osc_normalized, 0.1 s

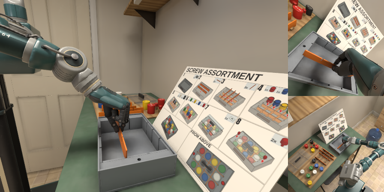R 383 -500 960, 7 -5 -100, 96 -26 8, 0, tips 16 41 124, 17 54 126, 6 45 62, -10 43 56, -22 42 51. Base. Camera 284 -881 1162, 42 88 -25, 91 -42 3

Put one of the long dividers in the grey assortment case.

[0.000, 0.000, 0.000, 0.000, 0.000, 0.000, 1.00, 0.000, 0.000, 0.000, 0.000, 0.000, 0.000, 0.000, 0.000, 0.000, 0.000, 0.000, 0.000, 0.000, 0.000, 0.000, 0.000, 0.000, 0.000]
